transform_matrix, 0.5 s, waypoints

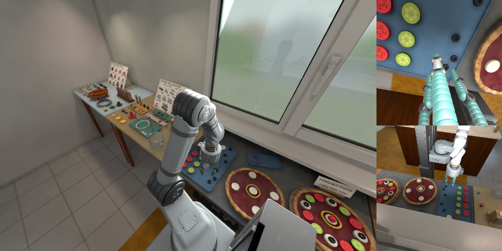R 201 -305 71, 0 0 -100, -45 -89 0, 51. Base. Camera -4 104 761, 51 -59 -63, -76 -65 0
matrix: 0.891 -0.454 -0.003 0.201 -0.454 -0.891 0.002 -0.305 -0.004 -0.001 -1.000 0.071; gripper: 0.051
base: 0.000 0.000 0.000

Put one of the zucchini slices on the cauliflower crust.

matrix: 0.891 -0.454 0.005 0.296 -0.454 -0.891 0.003 -0.280 0.003 -0.005 -1.000 0.048
